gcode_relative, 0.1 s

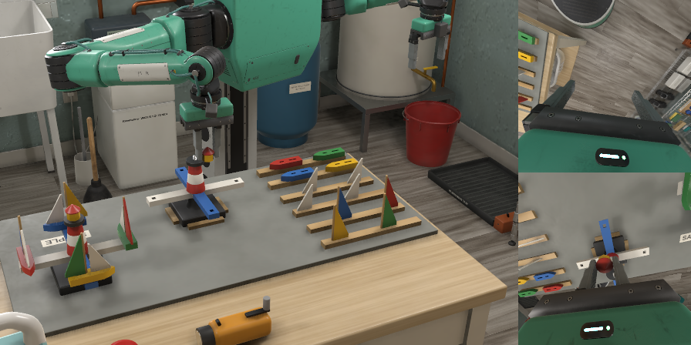R 472 -481 1038, 0 -1 -100, -30 -95 0, 30. L 470 261 1095, 0 1 -100, 0 100 1, 110. Base. Camera 1748 -1349 1833, -68 55 -48, 62 78 1

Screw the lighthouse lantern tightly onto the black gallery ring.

T1 G91 G1 X-14.4 Y-0.4 Z9.6 A0.2 B-0.4 C4.2 S0.0
